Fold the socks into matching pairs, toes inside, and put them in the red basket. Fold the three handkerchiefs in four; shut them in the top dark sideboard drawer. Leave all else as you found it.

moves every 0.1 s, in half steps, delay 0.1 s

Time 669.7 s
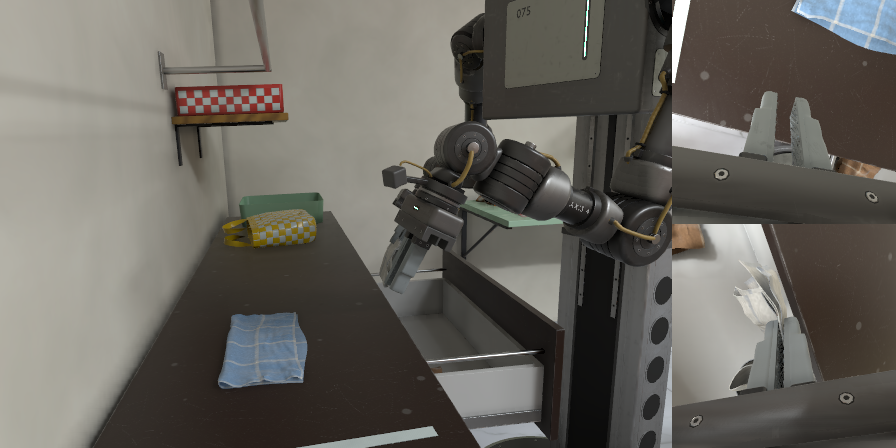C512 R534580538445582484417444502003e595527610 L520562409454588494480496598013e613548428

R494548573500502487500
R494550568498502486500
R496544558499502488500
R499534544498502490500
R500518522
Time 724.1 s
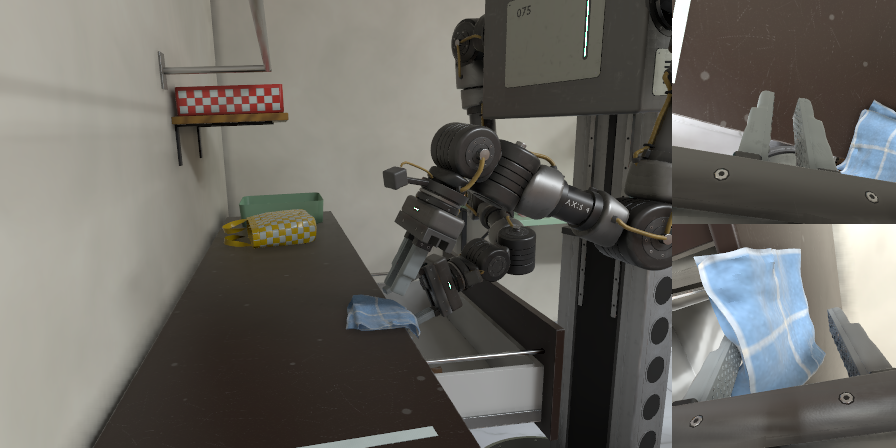C512 R525592461410533470466406496071e594553539 L520563409453588494479496598018e614548421

R509512500500500500500
R506506501500500500493
R504502502500500500493
hold
hold
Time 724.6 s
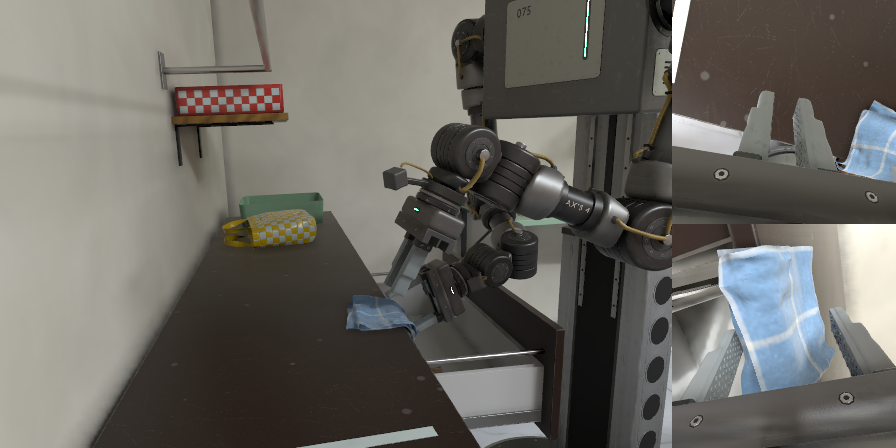C512 R526595461411534470466406495074e595553539 L520563409453588494479496598018e614548421

R500498500500500500497
R500498500
hold
hold
hold
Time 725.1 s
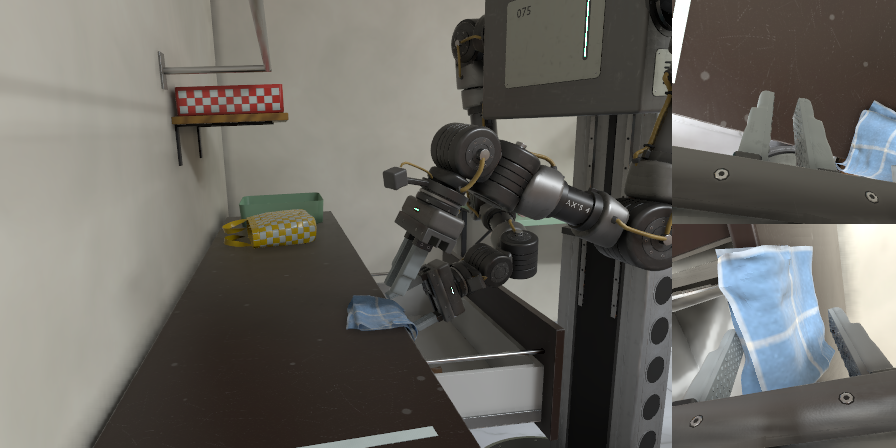C512 R526595461411534470466406495072e595553539 L520563408453588494479496598018e614548421

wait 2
R502502501
R504506500
R506510501
R504512500
R500514500
R496516500
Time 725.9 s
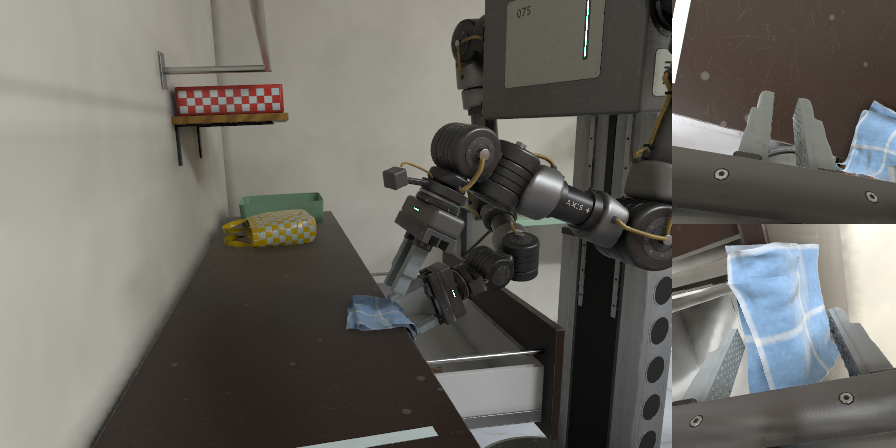C512 R527597461411534470466406495072e596553538 L520563408453588494479496598018e614548421

R492510498
R487504498
R487498498
R489496499
hold
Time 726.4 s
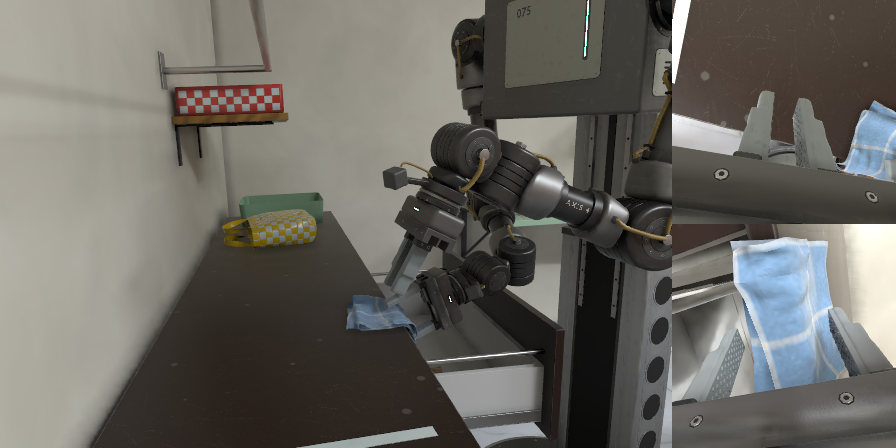C512 R525599461411534471466406495072e594553537 L520563408453588494479496598018e614548421

hold
hold
R496498500
R490498497
R487496498
R492492498
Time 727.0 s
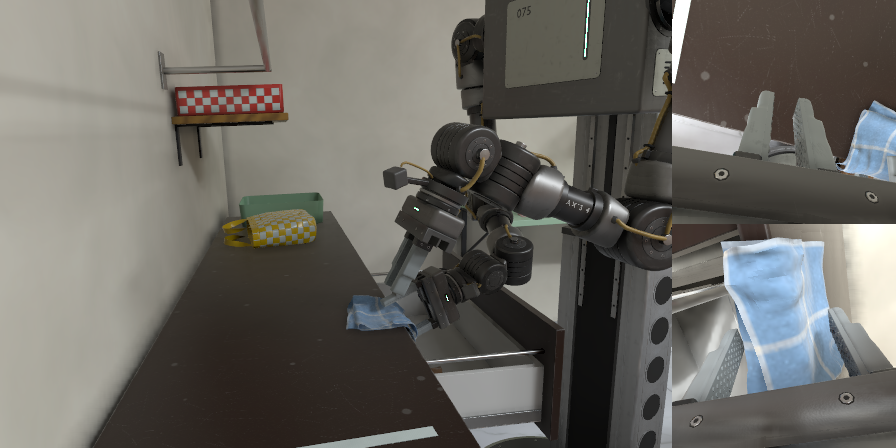C512 R523598461411534470466406495072e593553537 L520563409453588494479496598018e614548421

R500488500
R506486501
R512486503
R513486504
R514488502
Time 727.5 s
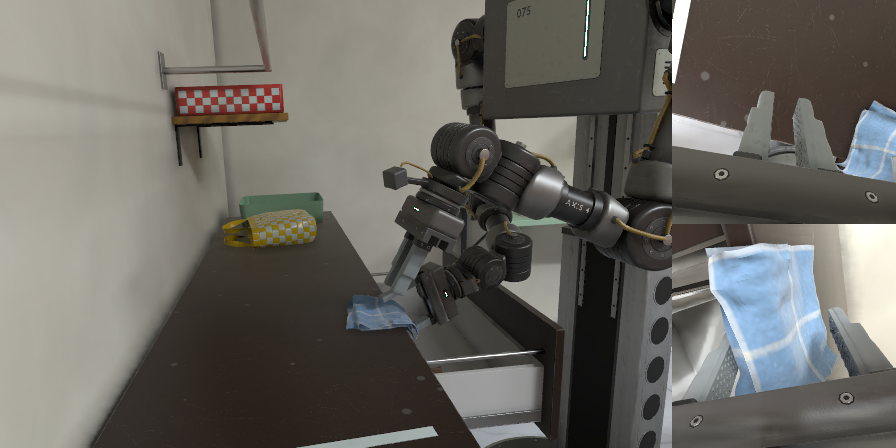C512 R524595461411534470466406495072e594553539 L520563408453588494479496598018e614548421

R513488502
R507486499
R503482499
R500482500
R499482502
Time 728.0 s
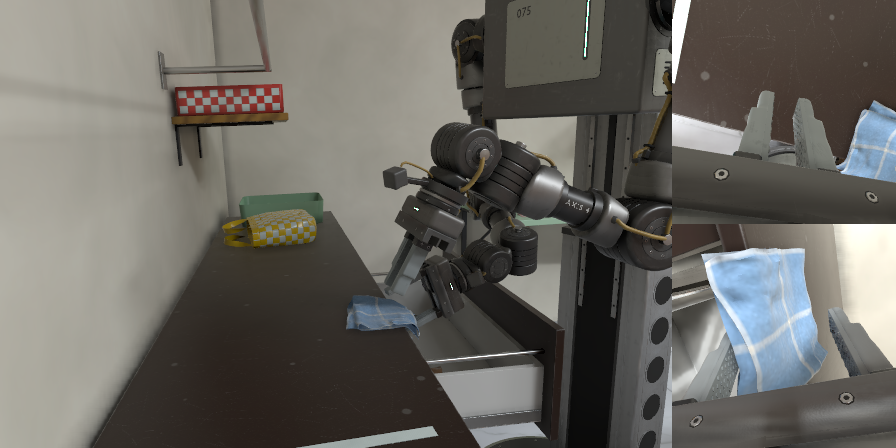C512 R526592461411534470466406495072e595553540 L520563408453588494479496598018e614548421

R499482502
R500482500
R500486500
R500488500
hold
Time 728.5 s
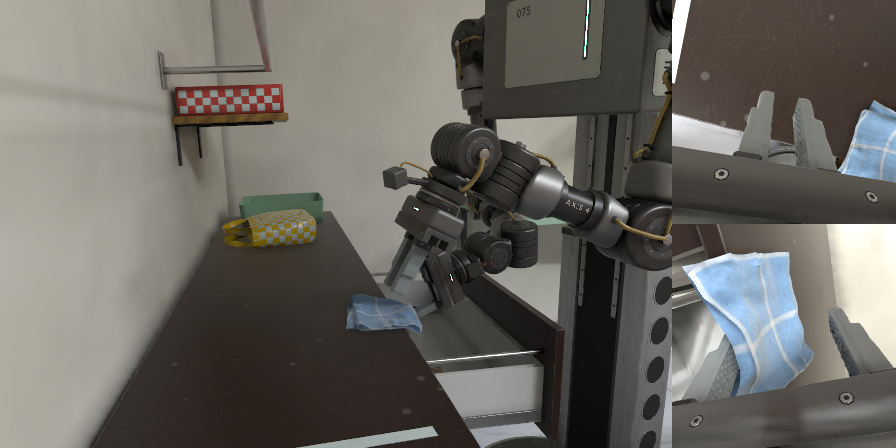C512 R526588461411534471466406495072e595553540 L520563408453588494479496598018e614548421

hold
hold
R500500500500500500493
R503500499
R504500500
R504500500500500500493
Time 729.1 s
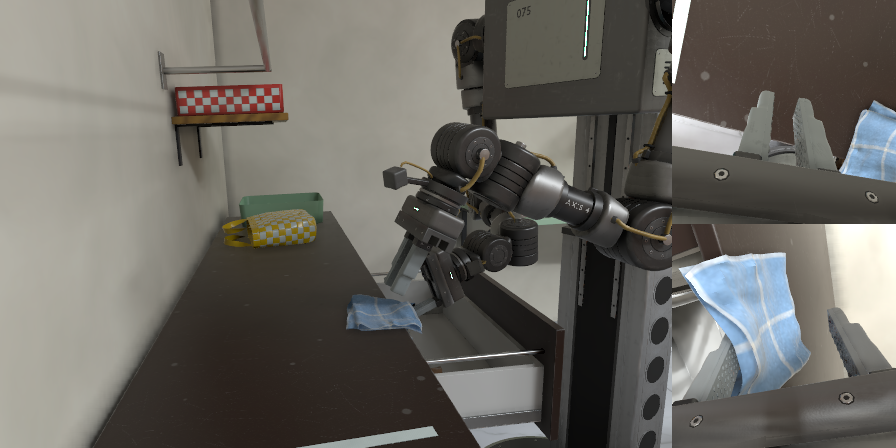C512 R526587461411534471466406495065e596553540 L520563408453588494479496598018e614548421

R504498502
R504498500500500500493
hold
R504500500500500500493
R502500501
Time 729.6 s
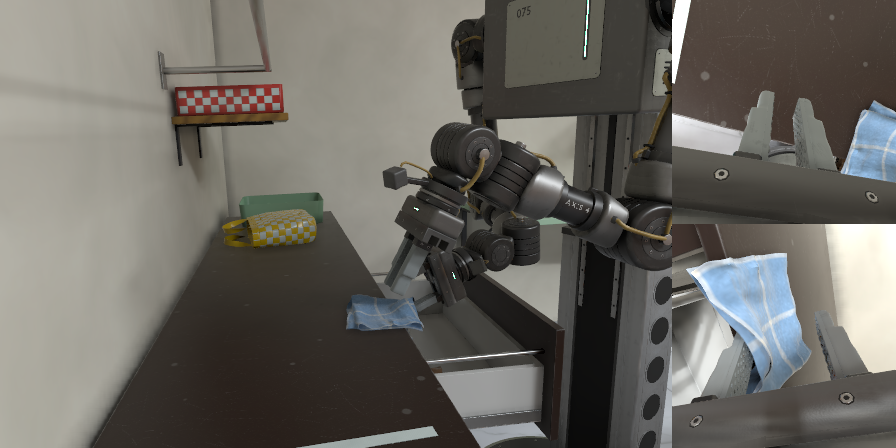C512 R527587461411534471466406495051e596553541 L520563409453588494479496598018e614548421

R502500501500500500493
hold
R500500500500500500493
hold
R500500500500500500493
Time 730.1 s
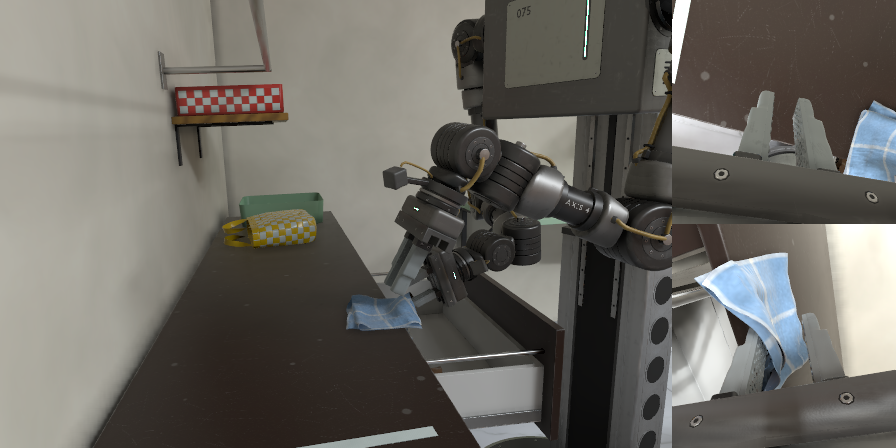C512 R527587461411534471466406495030e597553541 L520563408453588494479496598018e614548421

hold
R500500500500500500493
hold
R500500500500500500494
hold
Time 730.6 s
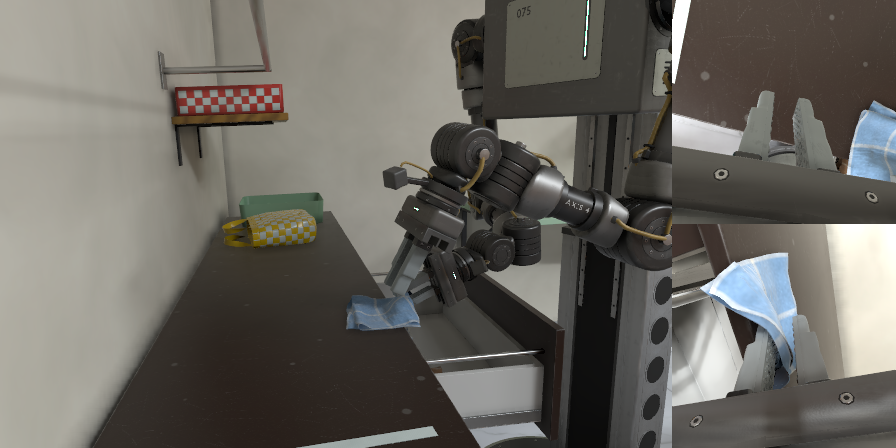C512 R527587461411534471466406495011e597553541 L520563408453588494479496598018e614548421

R500498500500500500496
hold
R500500500500500500497
hold
hold
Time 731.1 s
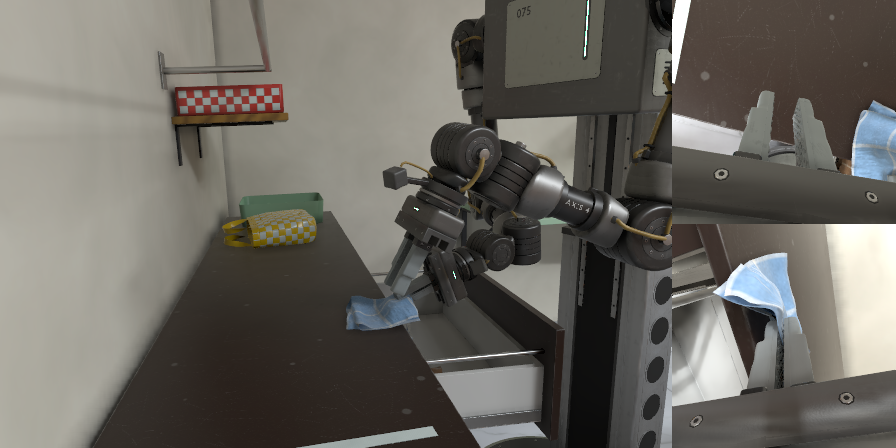C512 R527587461411534471466406495003e597553541 L520563408453588494479496598018e614548421

R500500500500500500504
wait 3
R500486500
R501470503
R502456505
R502450510499500497500e520500510
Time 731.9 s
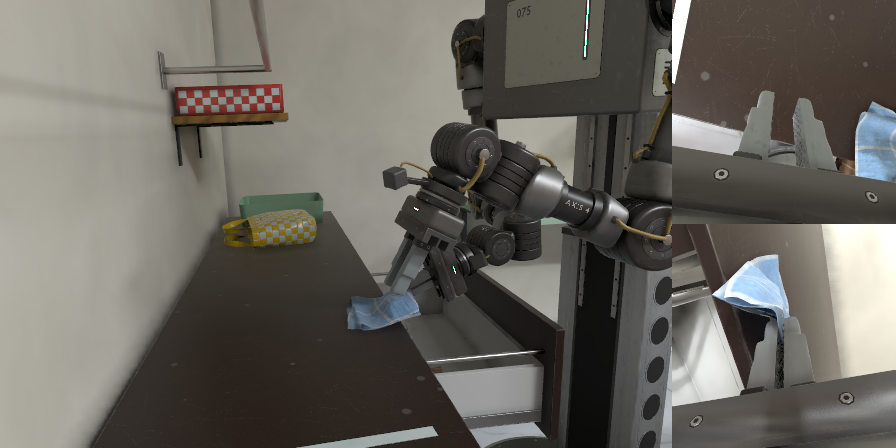C512 R527582462411534471466406495003e597553542 L520563408453588494479496598018e614548421

R502450523501500494500e524498520
R502456541501500489500e522498533
R503462555502500487500e530496539
R503470559502502487500e535494539
R503474559502502486500e527494535
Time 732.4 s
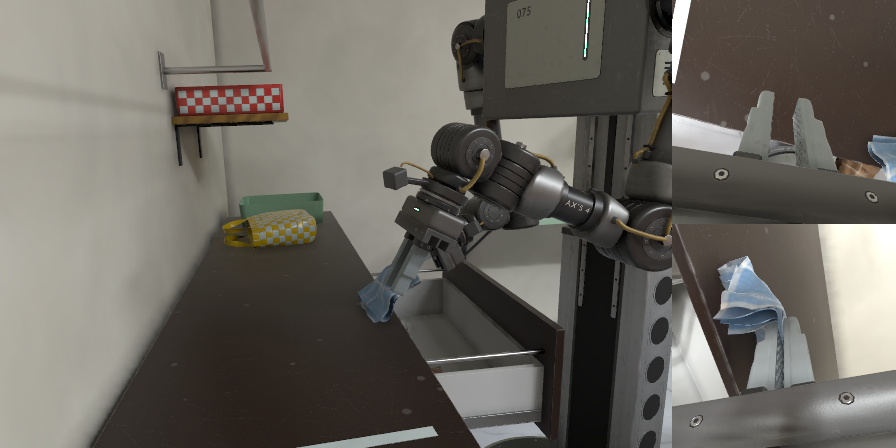C512 R528572471414542471457410494003e604552549 L520563409453588494479496598018e614548421

R503476559501500485500
R502478561502500483500e520494532
R504482562502500483500e538488523
R504484562504502482500
R505488563503502484500
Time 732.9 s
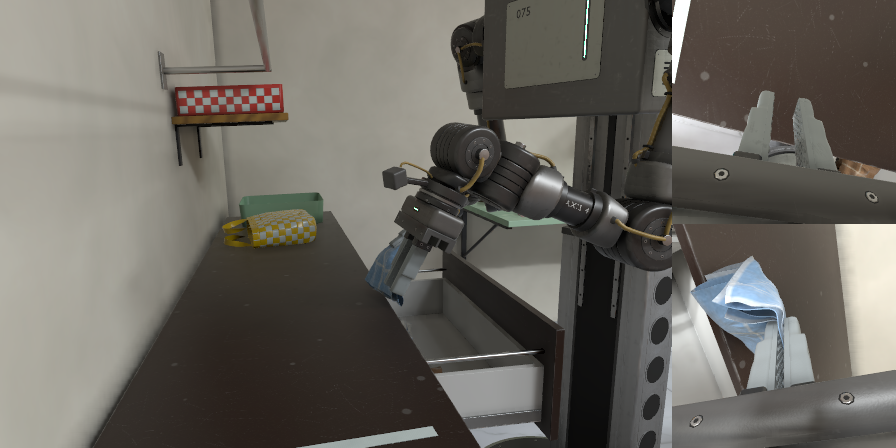C512 R529567487421555472444417493003e611550557 L520563409453588494479496598018e614548421

R508496562502500483500e518490527
R509504564502500483500e529486532
R512508568502500483500e527484537
R516512572503500484500e512484553
R519516571503500484500e496484569
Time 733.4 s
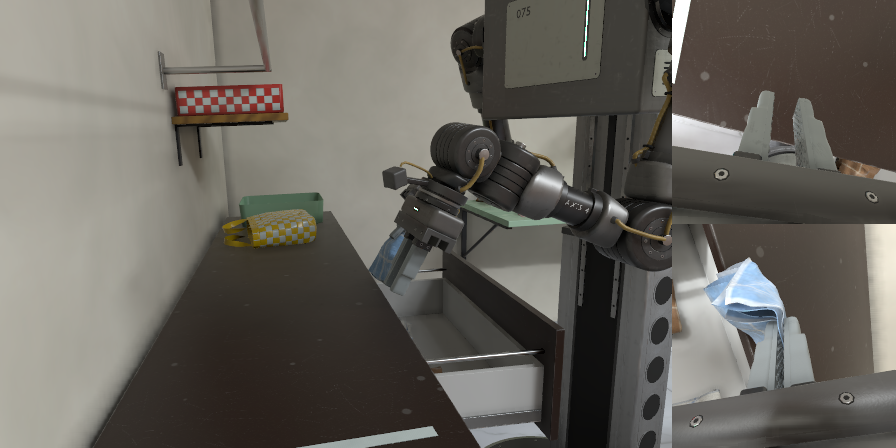C512 R531567503430566473433426491003e616547566 L520563409453588494479496598018e614548421

R517518570503500484500e484480579
R514522564502500483500
R513524557502500481500
R507528546503500484500
R503530535502500487500
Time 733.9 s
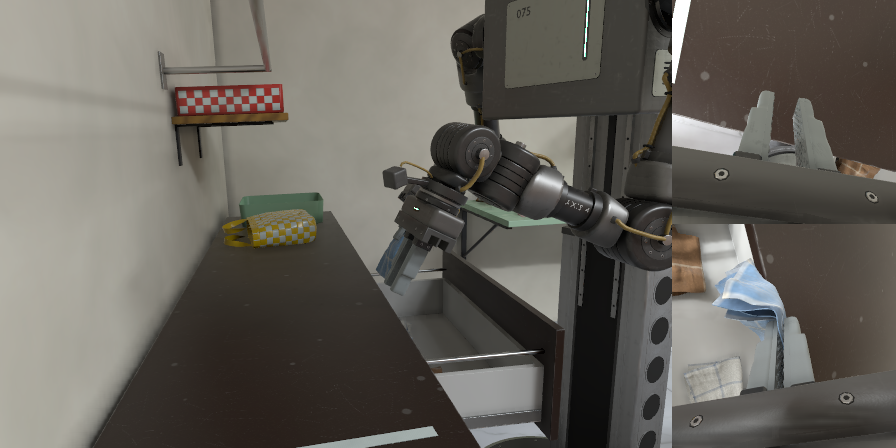C512 R535573518440576475423437490003e608542586 L520562409453588494479496598018e614548421

R498540528502500492500
R497552525501500494500
R496564522500500496500
R497570521500500496500
R498570514499500493500
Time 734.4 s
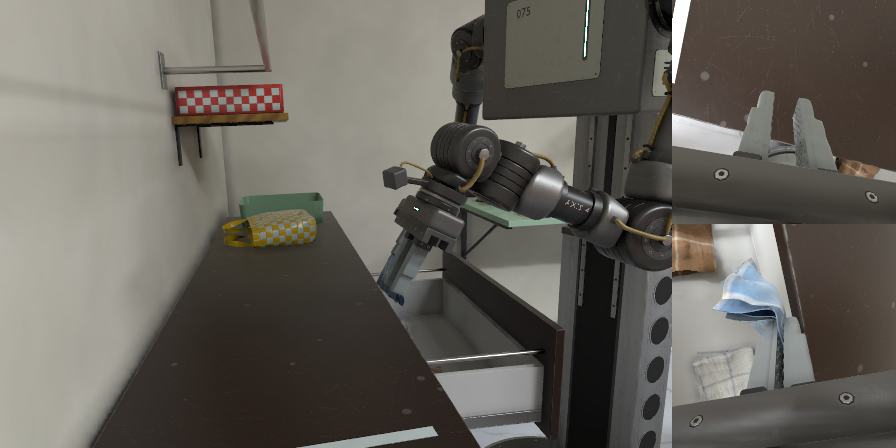C512 R534587524444579476420440489003e589532604 L520563409453588494479496598018e614548421

R497566507
R492564503
R489560499500500500500
R488550497499500502500
R490536497
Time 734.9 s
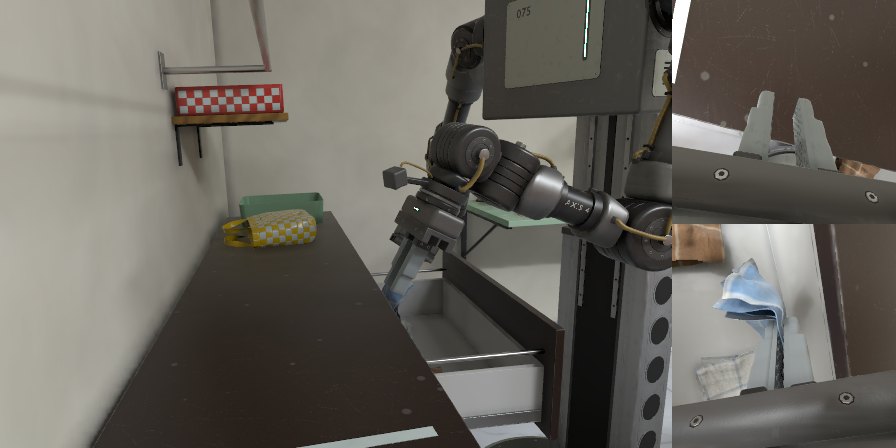C512 R532602525445580475419442490003e581531605 L520563409453588494479496598018e614548421

R494520499
hold
hold
hold
hold
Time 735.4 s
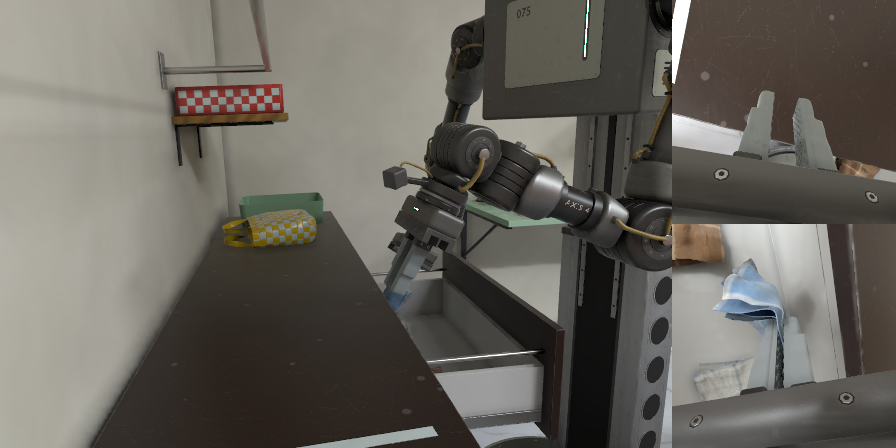C512 R531604525445580475420441490003e581532605 L520563409453588494479496598018e614548421

hold
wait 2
R494506499501500503500
R487512498500500504500
R478520496499500506500
R473526496498500508500
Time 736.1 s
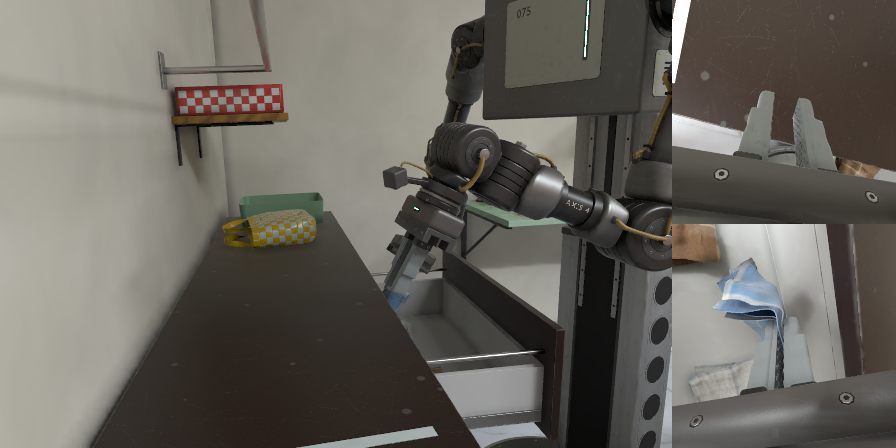C512 R529606525443579475421440490003e581532604 L520563409453588494479496598018e614548421

R475532497498500508500
R479534497500498509500
R482532496500498509500
R486532498498500508500e497514479
R492534498498500508500e501514480
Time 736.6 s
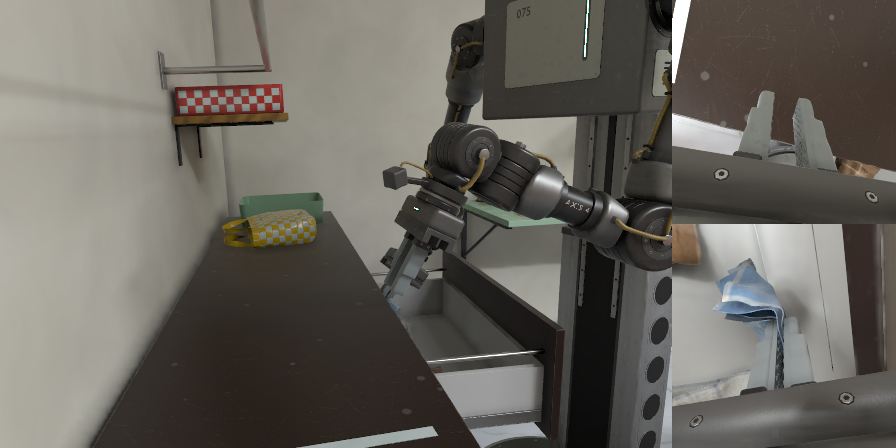C512 R523615524437573474426433490003e580536599 L520563409453588494479496598018e614548421

R494536499498500508500e504514478
R500536500e506514478
R504538502
R510536503501500498500
R517532502500500496500
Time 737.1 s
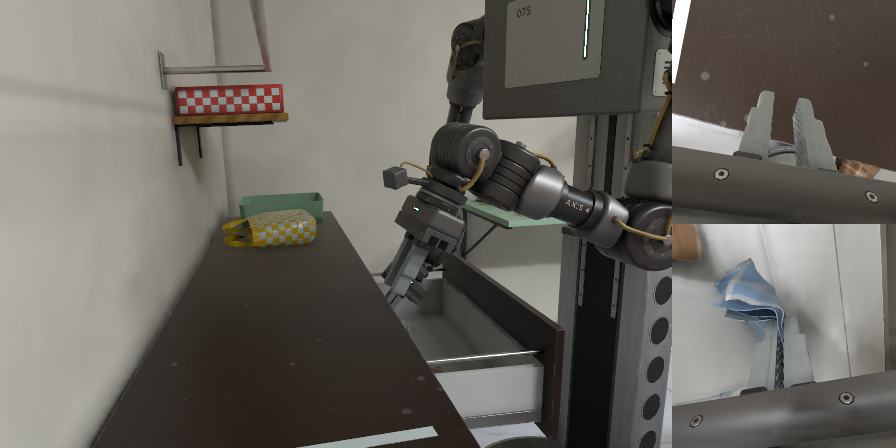C512 R523624524435571474428431491003e581540594 L520563409453588494479496598018e614548421

R525528503501500494500
R533526505502500492500
R536526504503500490500
R536528504502500487500
R533528505502500487500
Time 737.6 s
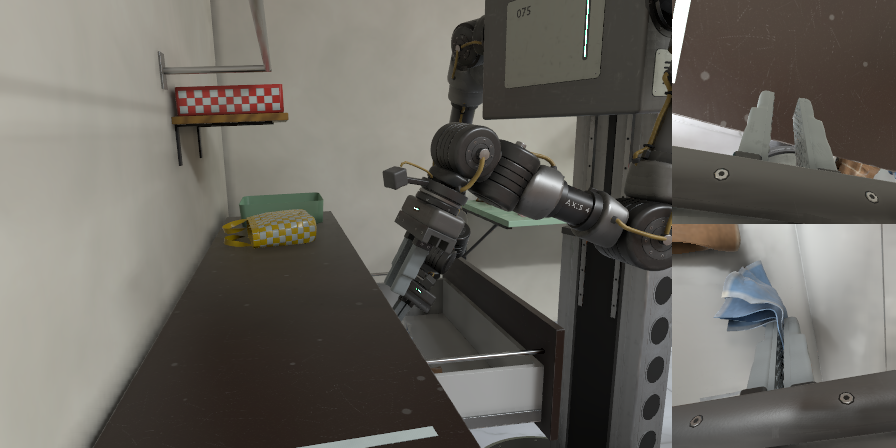C512 R531631525440576474424436490003e584540593 L520563409453588494479496598018e614548421

R531526504502500487500
R525522503503500490500
R519516502502500492500
R510510503
hold
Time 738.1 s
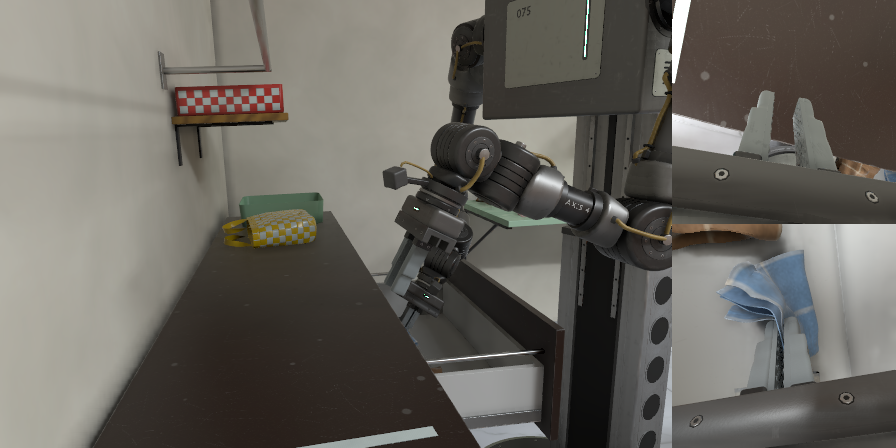C512 R536636526446580475419442489003e585541592 L520563409453588494479496598018e614548421

R500500500
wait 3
R504504500499500497500
R509508500500500496500
R516514503502500492500
R521518503503500490500
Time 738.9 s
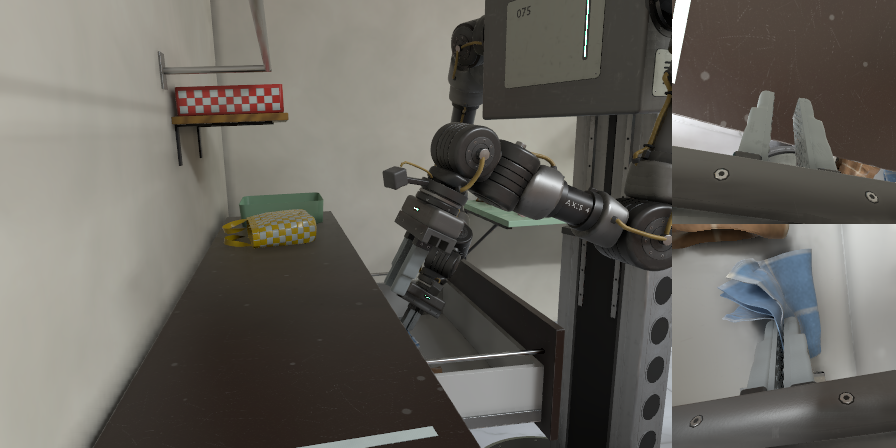C512 R537637526447581475418444489003e585541592 L520563409453588494479496598018e614548421

R524522505502500487500
R525522503502500487500
R523522502502500487500
R523522502502500486500
R519518502502500487500
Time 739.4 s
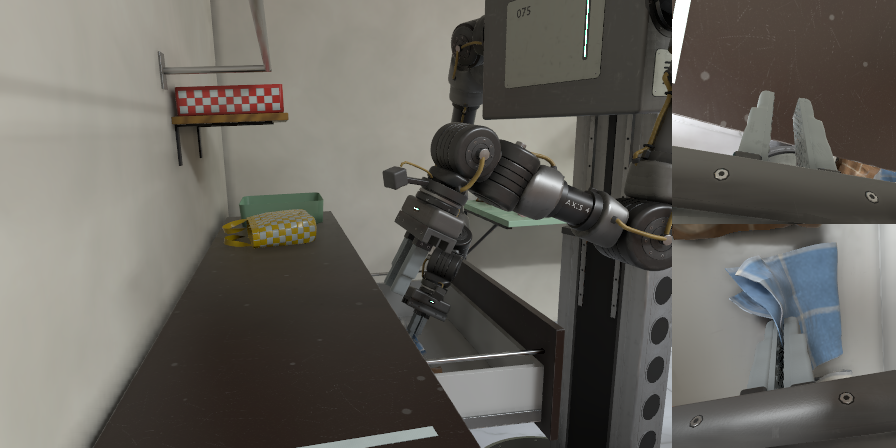C512 R543642527455586477413452488003e585541592 L520563409453588494479496598018e614548421

R514512502500500491500
R509508500500500496500
hold
R501500498
hold
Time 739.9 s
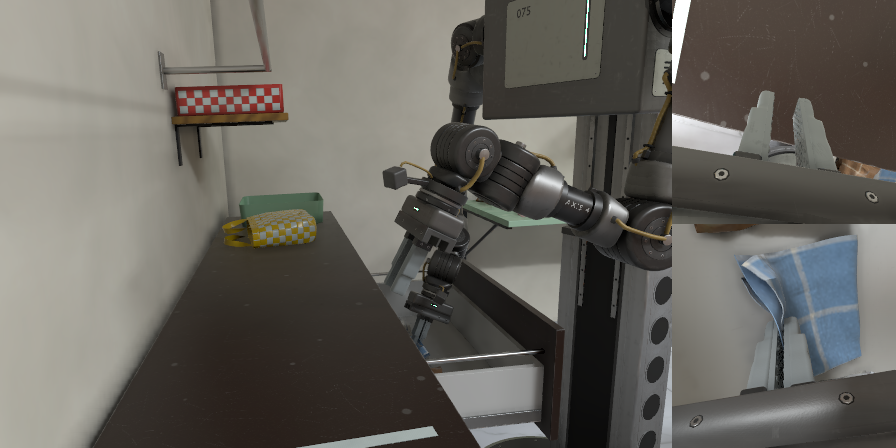C512 R546645527461589477410457488003e585541591 L520563409453588494479496598018e614548421

hold
hold
R500500500501500498513
hold
R500500500500500500500
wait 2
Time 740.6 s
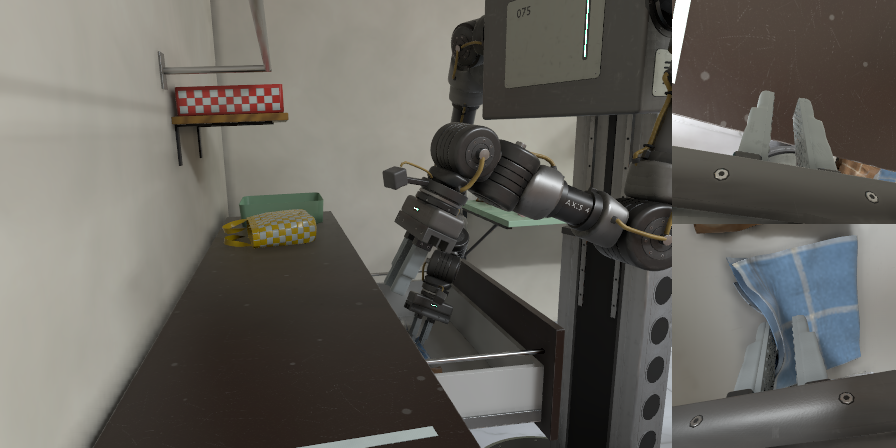C512 R546645527461589477410458488016e585541591 L520563409453588494479496598018e614548421

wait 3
R504498500501500498500
R511494501
R516492503500500496500
R521488503501500494500
R518486504501500494500
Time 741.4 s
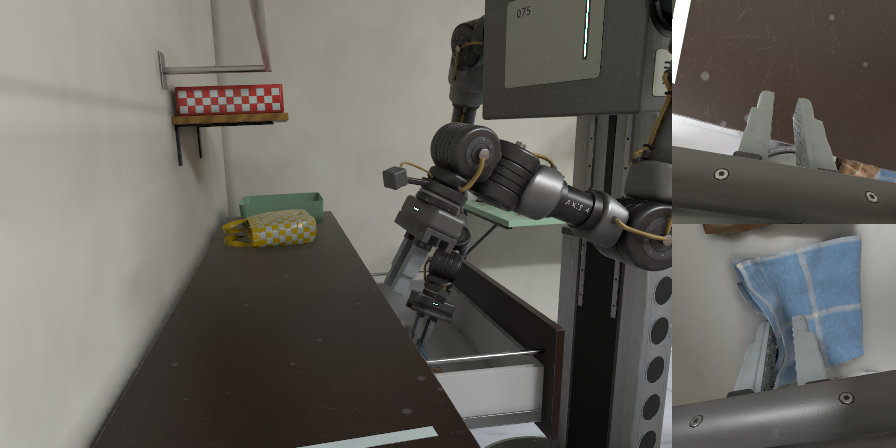C512 R548644527463590478409460488016e585540593 L520563408453588494479496598018e614548421

R514484502501500494500
R513482502501500494500
R513478502502500492500
R510476503502500492500
R506476501501500494500
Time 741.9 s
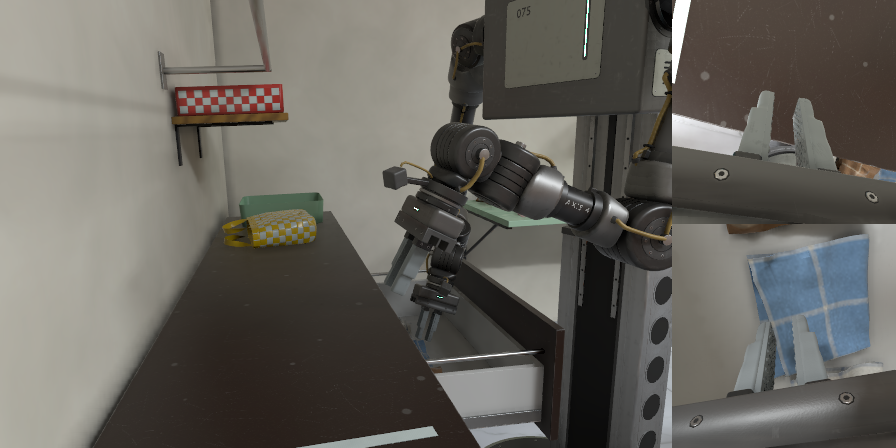C512 R552640528468592478407465488016e585538596 L520563409453588494479496598018e614548421

R505478498500500496500
R504484500500500496500
R502490501
hold
hold
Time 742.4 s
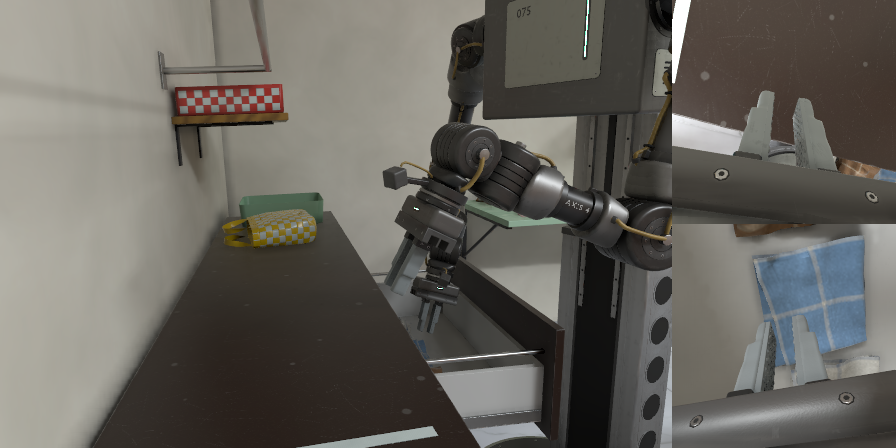C512 R553635528472594479406469488016e584536599 L520563409453588494479496598018e614548421

hold
R498490499
R496476498
R494458499
R491446500
R489440499
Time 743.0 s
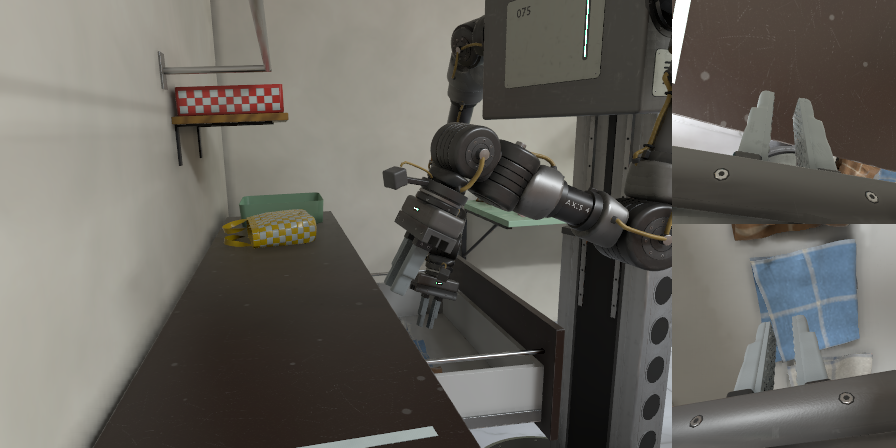C512 R552629528472594479406469488016e583534602 L520563409453588494479496598018e614548421

R490440497
R490440497
R490440497
R489440499
R489442499
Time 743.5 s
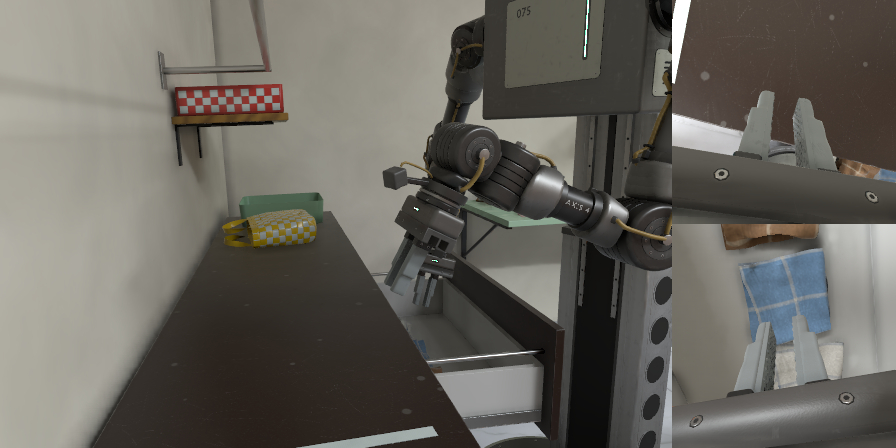C512 R550615527472594479406469488016e580530607 L520563409453588494479496598018e614548421

R492454498
R494466499
R496480498
hold
hold
